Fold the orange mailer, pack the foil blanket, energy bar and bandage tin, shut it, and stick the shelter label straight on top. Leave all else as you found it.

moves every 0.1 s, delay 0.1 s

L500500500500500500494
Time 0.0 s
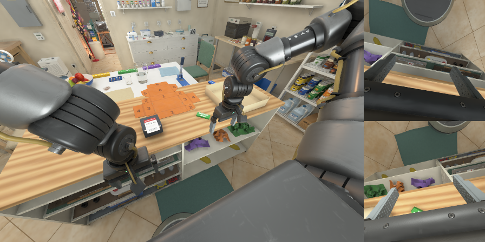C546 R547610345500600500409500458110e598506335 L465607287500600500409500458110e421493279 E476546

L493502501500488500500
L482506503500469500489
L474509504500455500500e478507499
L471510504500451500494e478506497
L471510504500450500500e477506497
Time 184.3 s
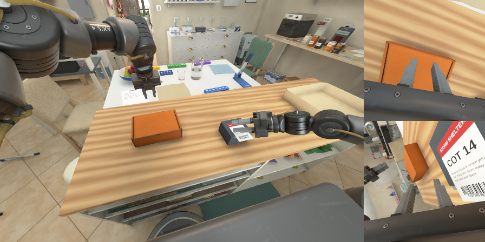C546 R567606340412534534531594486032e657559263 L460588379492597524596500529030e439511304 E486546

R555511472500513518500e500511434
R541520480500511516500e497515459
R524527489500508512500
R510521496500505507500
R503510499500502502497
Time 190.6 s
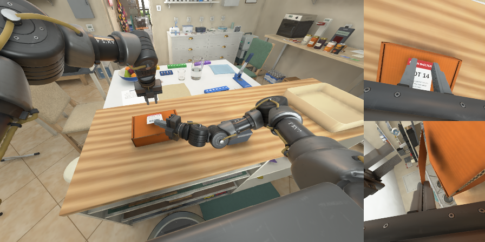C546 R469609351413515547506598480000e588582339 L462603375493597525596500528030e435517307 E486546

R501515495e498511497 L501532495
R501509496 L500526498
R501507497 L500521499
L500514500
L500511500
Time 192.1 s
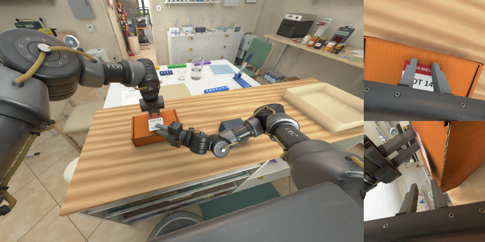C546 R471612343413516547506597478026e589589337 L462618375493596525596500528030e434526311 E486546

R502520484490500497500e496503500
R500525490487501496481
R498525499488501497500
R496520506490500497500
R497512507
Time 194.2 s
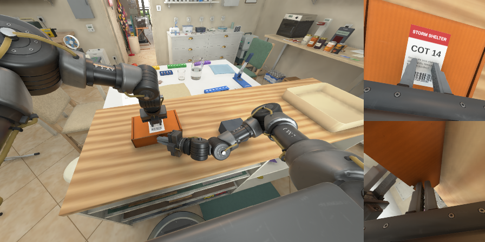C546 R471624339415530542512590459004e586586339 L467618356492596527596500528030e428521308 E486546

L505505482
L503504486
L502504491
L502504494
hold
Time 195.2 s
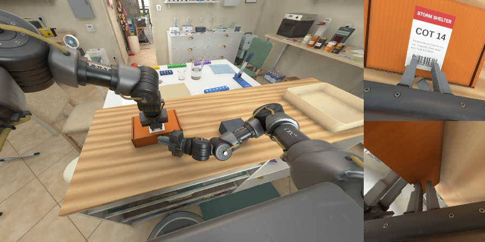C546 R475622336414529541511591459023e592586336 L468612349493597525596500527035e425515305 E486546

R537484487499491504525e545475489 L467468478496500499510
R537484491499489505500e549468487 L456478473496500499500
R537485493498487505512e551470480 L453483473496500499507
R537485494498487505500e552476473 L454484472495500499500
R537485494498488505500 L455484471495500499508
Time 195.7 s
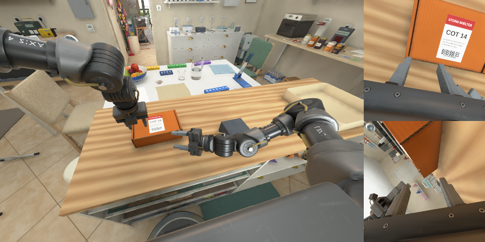C546 R494614332406523524512591459060e616573328 L448600337495598519596500527052e404506294 E486546

R525490495499492504500 L455484471496500499500e457487468
L457485474496500499500
L470491483
hold
L499500500
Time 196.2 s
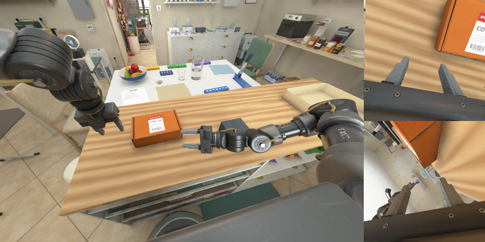C546 R500612331404520517512591459060e624570324 L432594326497599514596499527060e389502283 E486546

hold
hold
hold
hold
R499500500 L498500500
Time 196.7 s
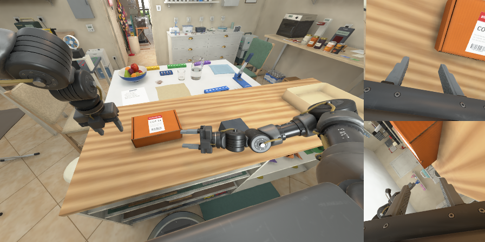C546 R500612331403520517511591459060e623570324 L432594326496599514596500527060e389502283 E486546

R499500500 L499500500
hold
hold
hold
hold
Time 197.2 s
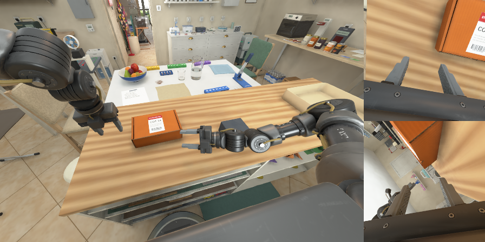C546 R499612331403520517511591459060e623570324 L431594326496599514596500527060e388502282 E486546

hold
hold
hold
hold
hold
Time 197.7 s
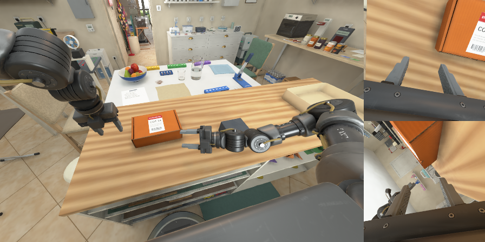C546 R499612331403520517511591459060e623570324 L431594326496599514596500527060e388502282 E486546

hold
hold
hold
hold
hold
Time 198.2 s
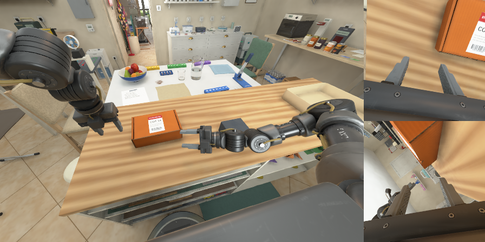C546 R499612331403520517511591459060e623570324 L431594326496599514596500527060e388502282 E486546

done
